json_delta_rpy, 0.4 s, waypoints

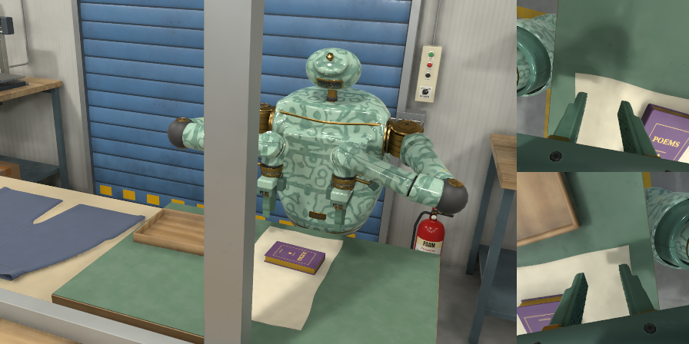R 340 -112 78, -1 -1 -100, -100 1 1, 39. L 340 107 79, 0 0 -100, 100 0 0, 38. Base. Camera 1675 326 745, -88 -32 -36, -35 94 4

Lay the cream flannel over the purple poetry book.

{"right": {"position": {"x": -34.8, "y": 9.2, "z": -58.8}, "rotation": {"roll": -0.1, "pitch": 0.1, "yaw": 0.5}}, "left": {"position": {"x": -35.6, "y": -9.6, "z": -60.5}, "rotation": {"roll": 0.0, "pitch": 0.2, "yaw": -0.2}}}
